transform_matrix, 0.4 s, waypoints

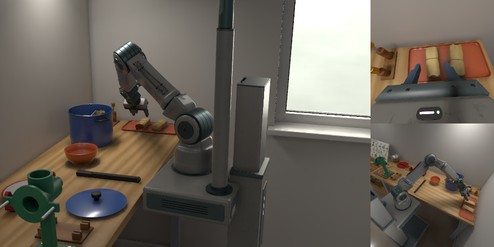R 505 -516 939, 6 -69 -73, -100 -9 0, 61. Base. Camera -390 1454 1590, 30 -90 -31, -95 -32 1
matrix: 0.065 -0.996 0.061 0.505 -0.722 -0.089 -0.686 -0.516 0.688 0.001 -0.725 0.939; gripper: 0.061
base: 0.000 0.000 0.000

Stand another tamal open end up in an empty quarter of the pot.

matrix: 0.060 -0.996 0.067 0.504 -0.662 -0.090 -0.744 -0.512 0.747 0.000 -0.665 0.877
